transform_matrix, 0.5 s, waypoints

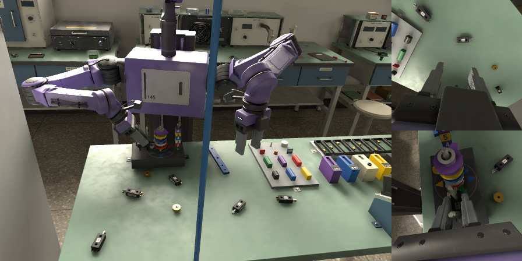R 327 -54 88, -12 61 -78, 98 20 0, 21. L 520 301 218, 0 0 -100, 62 -79 0, 52. Base. Camera 1267 162 698, -86 -2 -51, -6 100 5
right matrix: -0.160 0.980 -0.122 0.327 0.768 0.201 0.608 -0.054 0.620 0.004 -0.785 0.088; gripper: 0.021
left matrix: 0.786 0.619 0.001 0.520 0.619 -0.786 0.000 0.301 0.001 0.000 -1.000 0.218; gripper: 0.052
base: 0.000 0.000 0.000

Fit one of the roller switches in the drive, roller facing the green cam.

right matrix: -0.159 0.980 -0.123 0.327 0.769 0.201 0.606 -0.054 0.619 0.002 -0.786 0.068; gripper: 0.000
left matrix: 0.786 0.619 0.000 0.520 0.619 -0.786 0.000 0.301 0.001 0.000 -1.000 0.218
